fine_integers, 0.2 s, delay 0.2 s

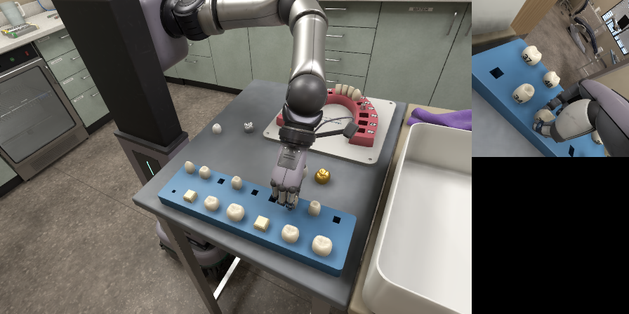R -239 -577 42, 1 0 -100, -100 -4 -1, 7, tips 13 24 105, 13 51 106, 6 36 63, -8 34 55. Base. Camera -553 -708 477, 58 46 -67, 52 -84 -13
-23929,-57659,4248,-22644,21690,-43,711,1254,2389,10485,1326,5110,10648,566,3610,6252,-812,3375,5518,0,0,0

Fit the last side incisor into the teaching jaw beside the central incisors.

-23919,-57701,4869,-22636,21675,-53,0,1365,3605,10076,1529,3886,10130,534,3617,5904,-812,3377,5177,4,-4,0
